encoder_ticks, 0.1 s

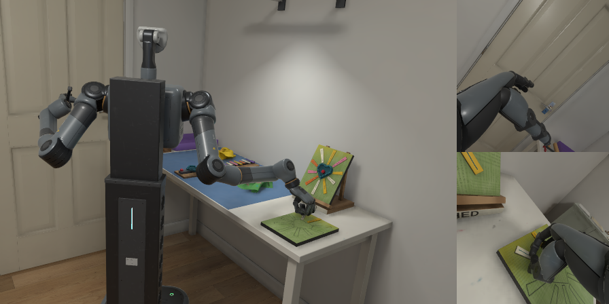R joints -45 13 44 106 4 -73 77, 6 -687 20, 0 0 -100, -47 -89 0, 0, tips 17 40 107, 24 49 108, 6 44 67, -13 40 60. L joints -51 15 46 141 -95 22 -134, 365 421 381, 91 -40 -12, -41 -90 -11, 96, tips 17 13 122, 29 -106 123, 6 -107 125, -18 -107 121. Torso joints 681. Camera -1472 -352 683, 96 0 -27, 3 -100 8
1539,2194,2544,3260,2093,1221,2921,0,17,40,107,24,49,108,6,44,67,-13,40,60,1472,2221,2575,3651,971,2299,527,96,17,13,122,29,-106,123,6,-107,125,-18,-107,121,681

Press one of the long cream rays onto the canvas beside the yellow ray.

1534,2209,2534,3289,2091,1197,2933,2,17,30,108,25,63,109,6,44,73,-13,40,66,1472,2222,2577,3651,968,2300,531,96,17,13,122,29,-106,124,6,-107,125,-18,-107,121,681
